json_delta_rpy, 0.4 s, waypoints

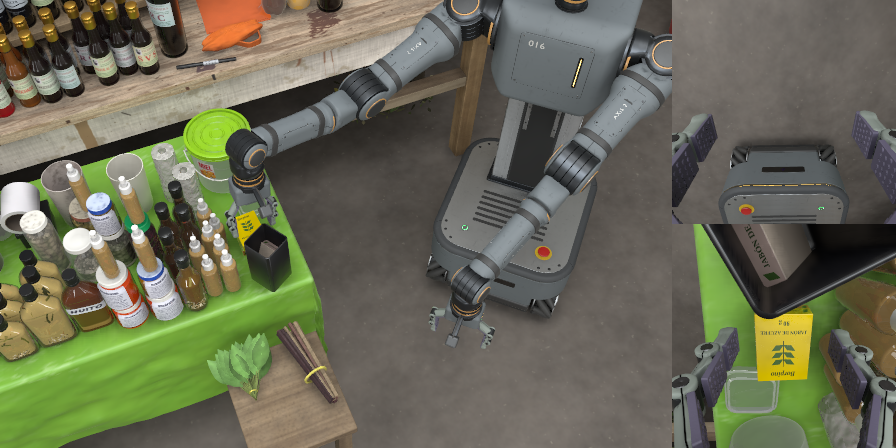R 632 -504 692, 11 -1 -99, 75 -65 9, 75. L 605 -11 474, 0 0 -100, 0 -100 0, 106. Camera 1440 84 2056, -52 -25 -81, -40 92 -3

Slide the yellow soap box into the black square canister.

{"right": {"position": {"x": 8.2, "y": 1.3, "z": -48.8}, "rotation": {"roll": -0.9, "pitch": 0.3, "yaw": -0.5}}, "left": {"position": {"x": 0.4, "y": -0.2, "z": -0.3}, "rotation": {"roll": 0.1, "pitch": 0.1, "yaw": 0.0}}}
